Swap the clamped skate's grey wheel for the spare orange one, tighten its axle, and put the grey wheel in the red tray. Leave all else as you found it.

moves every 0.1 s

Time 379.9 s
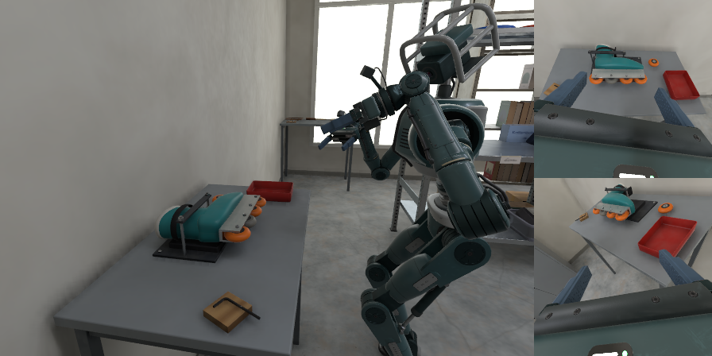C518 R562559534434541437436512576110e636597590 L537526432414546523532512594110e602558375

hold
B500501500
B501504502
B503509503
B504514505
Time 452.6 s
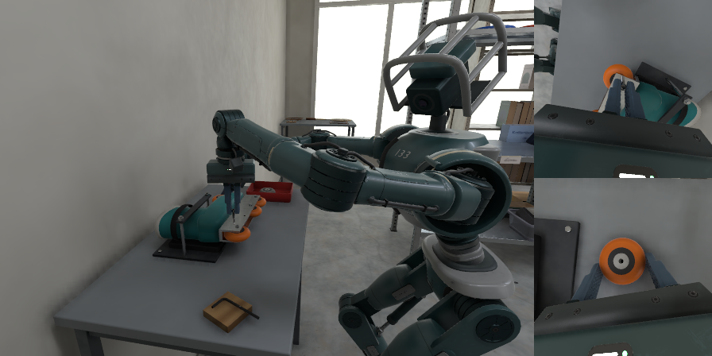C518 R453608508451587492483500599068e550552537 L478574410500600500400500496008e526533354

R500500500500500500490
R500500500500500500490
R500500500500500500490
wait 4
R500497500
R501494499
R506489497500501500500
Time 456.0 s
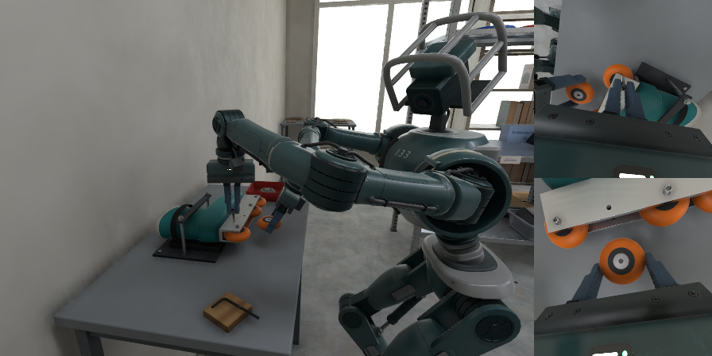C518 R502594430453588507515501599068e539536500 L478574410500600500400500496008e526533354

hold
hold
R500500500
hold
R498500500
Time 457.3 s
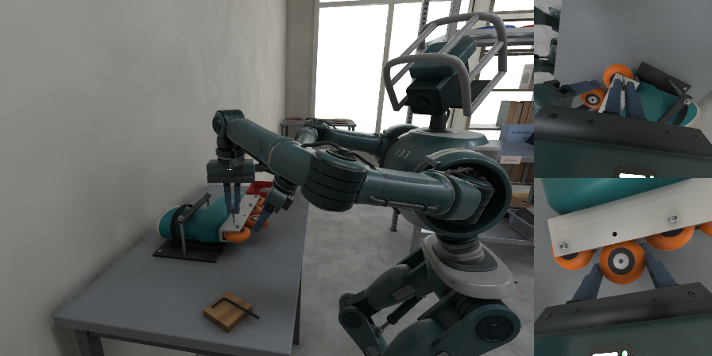C518 R493594431451587506515502599068e539538500 L478574410500600500400500496008e526533354

R492500501
R494500501
R496500501
hold
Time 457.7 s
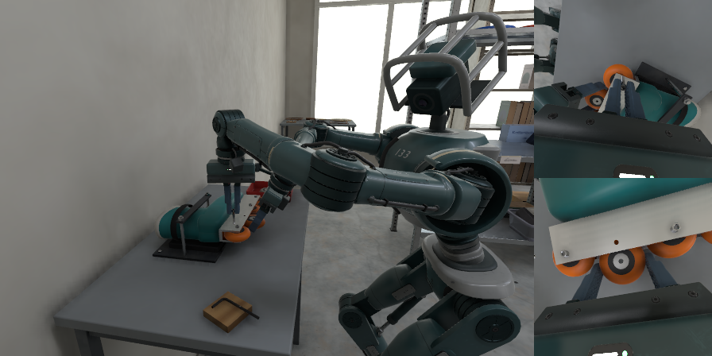C518 R490594432450587506515502599068e539538500 L478574410500600500400500496008e526533354

R499500500500500500510
R500500500500500500504
hold
hold
hold
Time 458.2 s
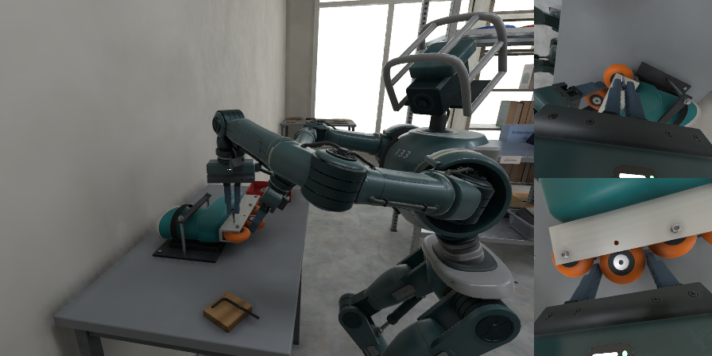C518 R490594432450587506515502599072e539538500 L478574410500600500400500496008e526533354

hold
hold
R504500499
R508500498
R512500498
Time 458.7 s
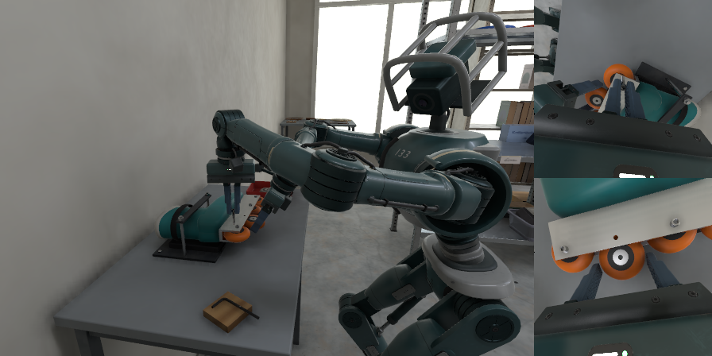C518 R493594431450587506515502599072e539538500 L478574410500600500400500496008e526533354

R515500498501501499500
R514500498
R511501497
hold
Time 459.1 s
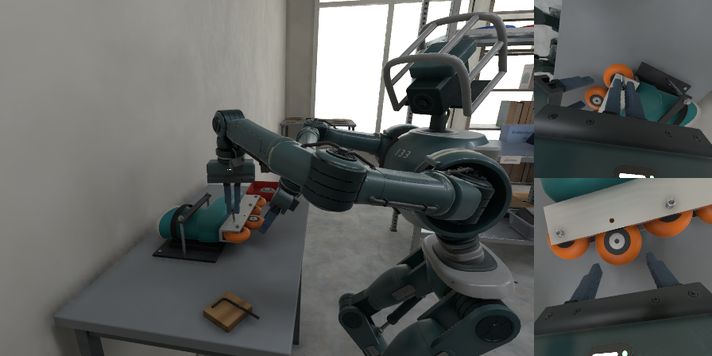C518 R498594430451587507516501599072e539537500 L478574410500600500400500496008e526533354

hold
R500500500
R501500500500500500482
hold
hold
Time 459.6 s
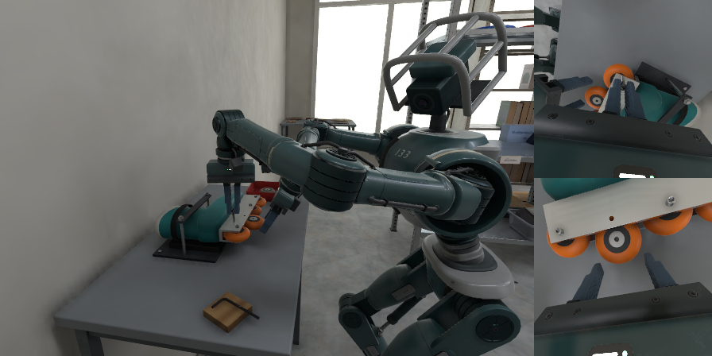C518 R498594430451587507516501599062e539537500 L478574410500600500400500496008e526533354

hold
hold
hold
R498500500
R496500500
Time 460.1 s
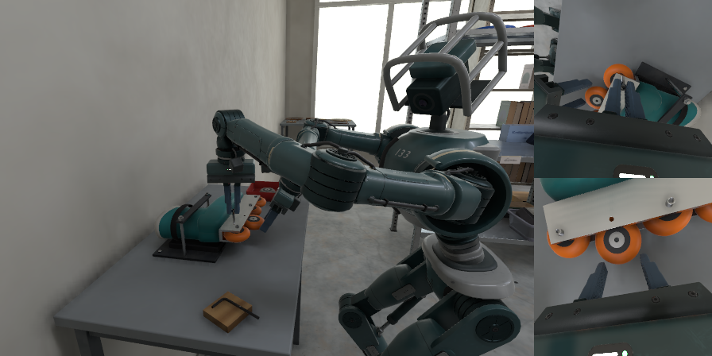C518 R498594430451587507516501599054e539537500 L478574410500600500400500496008e526533354

R494500501
R492500502
R490500502
R488500502
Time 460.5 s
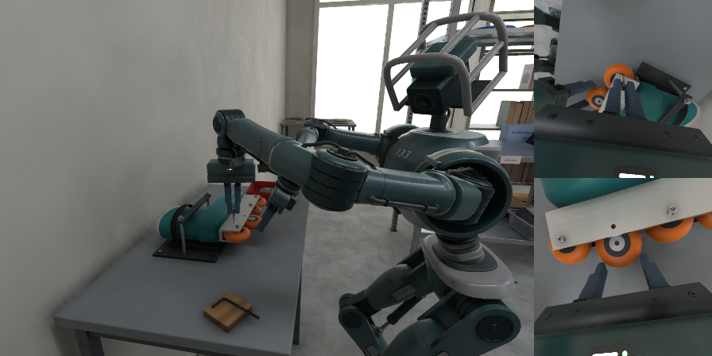C518 R495594431451587507516501599055e539538500 L479574410500600500400500496008e526533354

R491501502
R494501501
hold
R499500500
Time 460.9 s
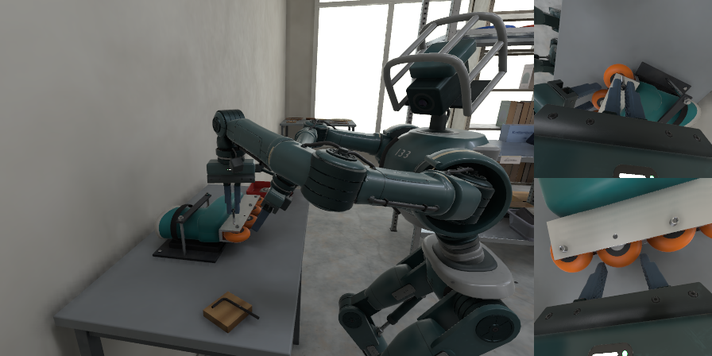C518 R492594431451587507516501599054e539538499 L478574410500600500400500496008e526533354

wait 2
R499500500
R498500500
R497500501
R497500501
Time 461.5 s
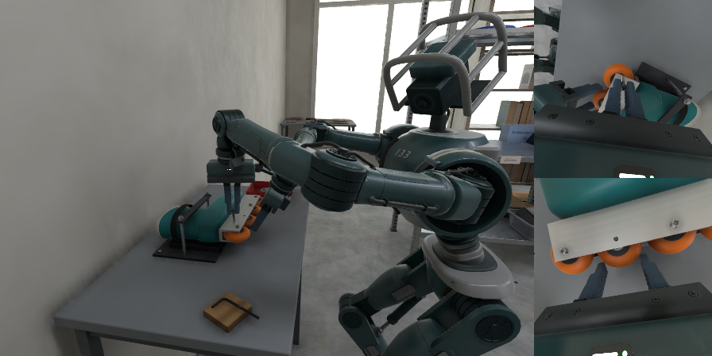C518 R491594431451587507516501599054e539538499 L478574410500600500400500496008e526533354

R497500501
hold
R499500500
hold
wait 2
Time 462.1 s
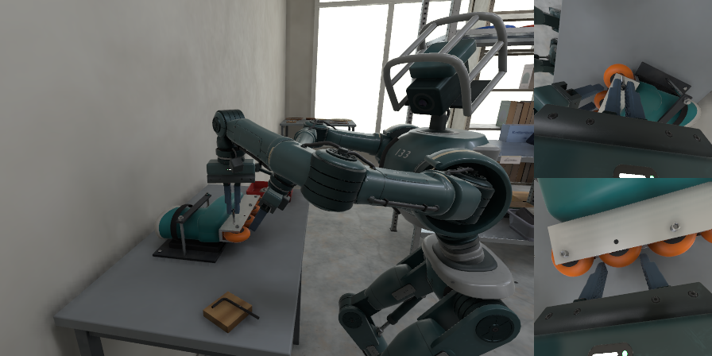C518 R491594431451587507516501599054e539538499 L478574410500600500400500496008e526533354

R500500500500500500508 L500494501
L500486503
R501500500 L501473503
R502500500 L502463502e505475508
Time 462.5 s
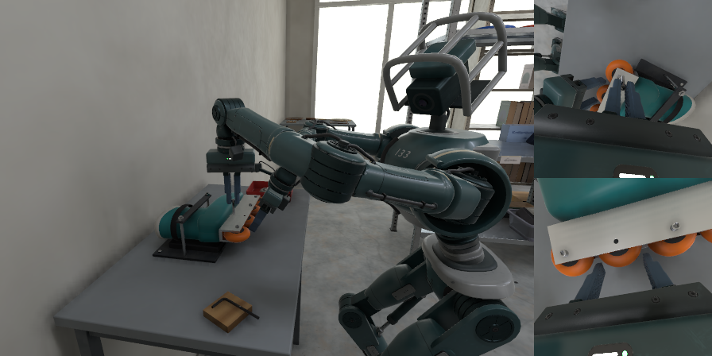C518 R491594431451587507516501599062e539538499 L479565411500600500400500496008e527531356

R506500499 L502458504501500501500e508466511
R511499498 L502460507e509467514
R519497496 L503477515e505477516
R527494495500500500464 L504499523e500490516
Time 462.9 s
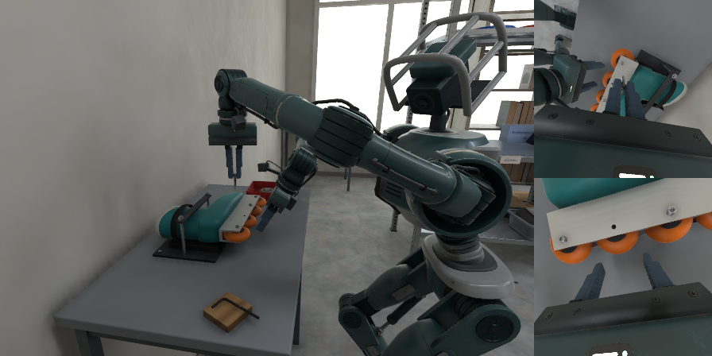C518 R497593430451587507516501599061e539537500 L480552416499600501400499496008e530518361

R535490495e503486500 L504521530
R540486494e503485498 L505536534501500500500
R539484493 L505541532
R535485494501499499500 L505540528
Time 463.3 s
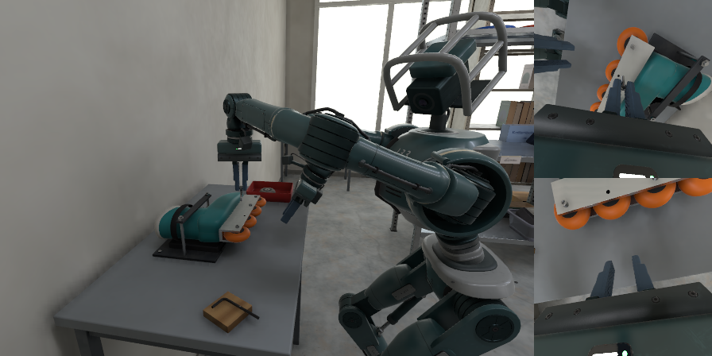C518 R514587428451587507516501599026e540532499 L482567429500600501400500496008e526521368

R526489496 L504533520
R515493498 L502524512
R507497499 L500515506
L500508502
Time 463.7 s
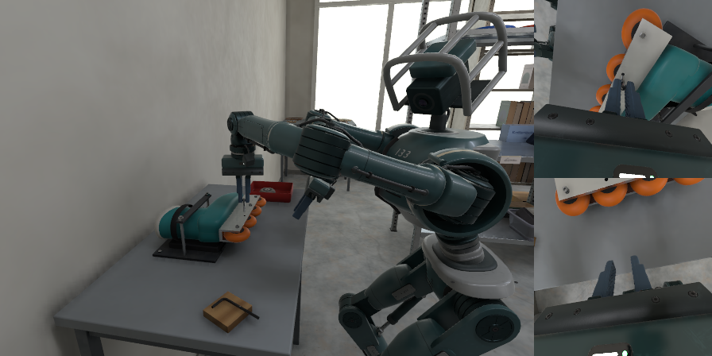C518 R520584427451587508515500599026e541529498 L483577434500600502400500496008e524526370

hold
hold
hold
R500500500 L499501500
L499503500
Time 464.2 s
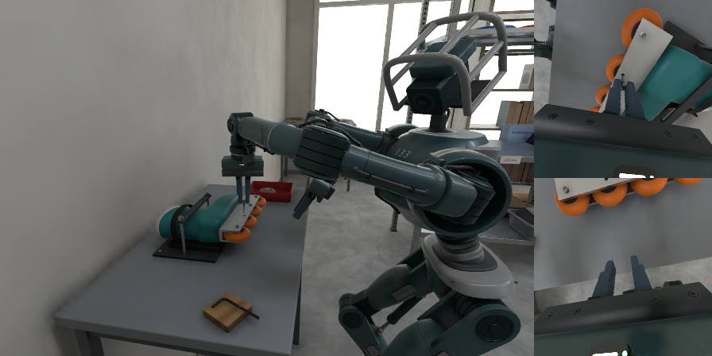C518 R520584427452587508515500599026e541529498 L483577434500600502400500496008e524526370

L500506500
L500508500
L500508500
L500507500500501500500
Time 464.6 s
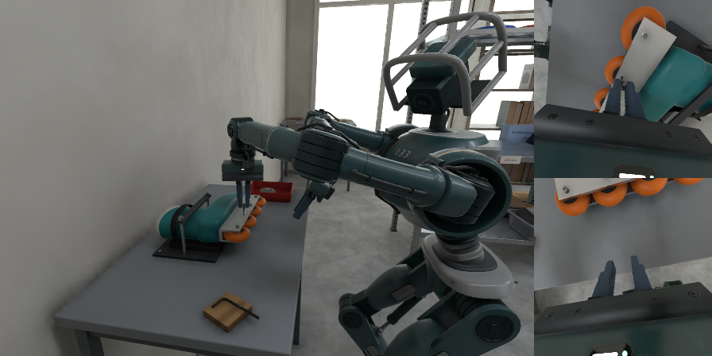C518 R520584427452587508515500599026e541529498 L483581434500600502400500496008e524527370

L500505500
L500504500
hold
hold
hold
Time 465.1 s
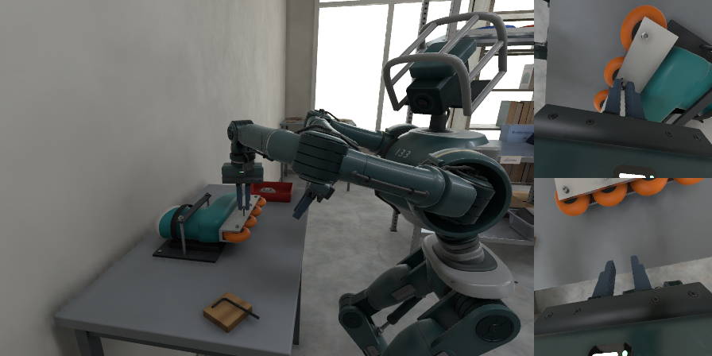C518 R520584427452587508515500599026e541529498 L483582434500600501400500496008e523528370

L500502500
L500504500
L500507500
L500508500
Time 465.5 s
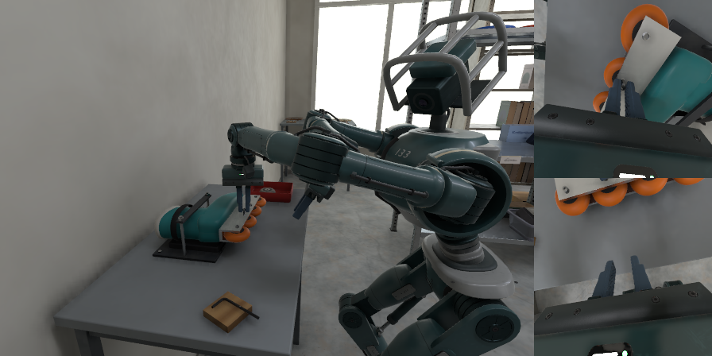C518 R520584427452587508515500599026e541529498 L483584434500600502400500496008e523529370

L500508500
L500507500
L500505500
L500503500
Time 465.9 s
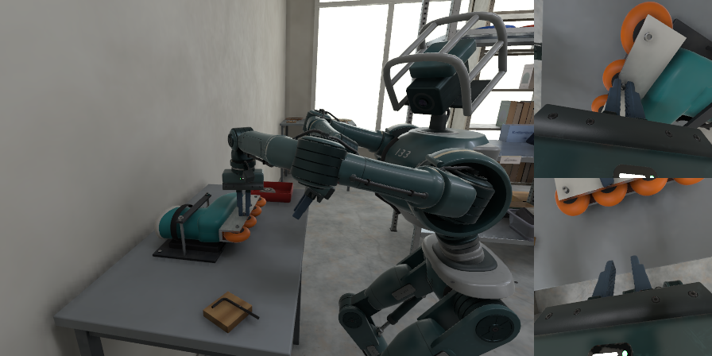C518 R520584427452587508515500599026e541529498 L483587434500600502400500496008e523530370

hold
L499500500500503500500
L499500500500523500500
L500500500499544501500
